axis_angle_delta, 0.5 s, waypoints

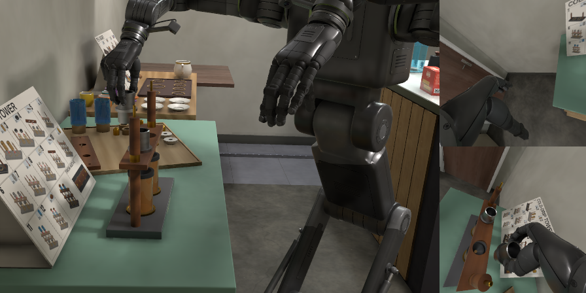R 453 -325 259, 0 0 -100, 93 36 0, 35, tips 15 20 124, 24 70 125, 6 70 125, -10 43 55, -22 42 51. L 512 199 344, 0 0 -100, -100 0 0, 96, tips 15 12 123, 21 -106 124, 4 -106 125, -13 -107 122, -28 -104 102. Base. Camera 1139 633 528, -70 -65 -31, -69 72 4

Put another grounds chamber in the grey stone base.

right position: -1.6 5.3 -0.3; rotation: -0.23 0.18 -0.96 0.5; gripper: 2.0; thumb: 0.1 2.2 -0.5; index: -0.2 -1.1 -0.3; middle: -0.1 -1.1 -0.3; ring: 0.0 0.0 0.0; little: 0.0 0.0 0.0
left position: 0.0 0.0 0.0; rotation: 0.51 0.86 -0.01 0.2
base: 0.0 0.0 0.0
